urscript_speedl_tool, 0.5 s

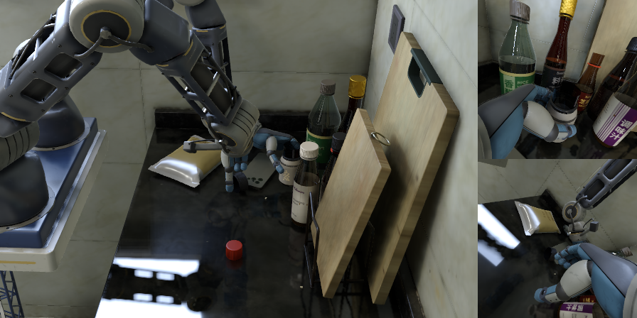R -10 693 1028, -1 100 0, 9 0 100, 62, tips 13 2 105, 17 77 105, 4 77 106, -10 77 102. L 128 741 1142, 37 47 -80, -91 0 -42, 45, tips 12 -11 104, 18 -67 105, 4 -70 105, -10 -69 102. Camera 807, 0 54 84, 100 -1 0

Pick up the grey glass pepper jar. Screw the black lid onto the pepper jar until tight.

speedl(in_tool([-0.013, 0.043, 0.029, -0.07, 0.12, 0.59]), a=5) # right
rq_move(59) # right
set_thumb([0.000, 0.000, 0.000]) # right
set_index([0.000, 0.000, 0.000]) # right
set_middle([0.000, 0.000, 0.000]) # right
set_ring([0.000, 0.000, 0.000]) # right
speedl(in_tool([-0.001, 0.000, -0.006, -0.01, 0.00, 0.01]), a=5) # left
rq_move(161) # left
set_thumb([0.000, 0.000, 0.000]) # left
set_index([0.000, 0.000, 0.000]) # left
set_middle([0.000, 0.000, 0.000]) # left
set_ring([0.000, 0.000, 0.000]) # left
